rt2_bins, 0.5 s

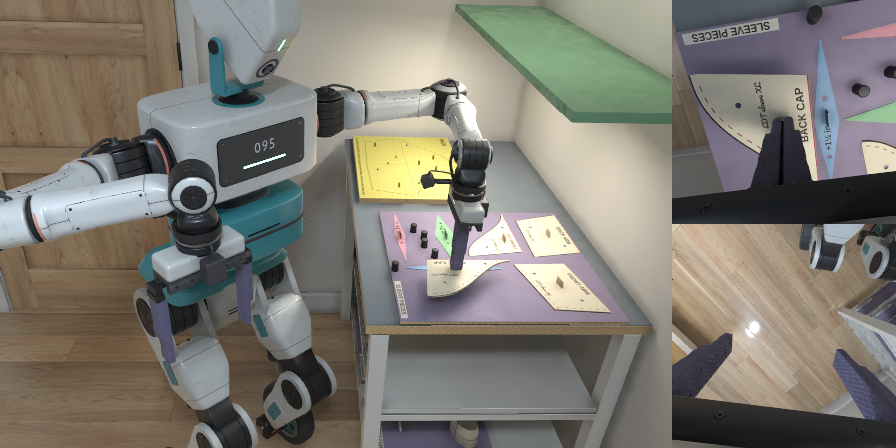R 349 -268 167, 0 0 -100, 0 100 0, 128. L 402 323 68, 0 0 -100, -75 66 0, 1. Base. Camera 1005 -626 795, -62 60 -51, 68 73 3

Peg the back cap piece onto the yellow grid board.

0 128 128 128 128 128 128 0 110 147 139 128 128 145 255 128 128 128
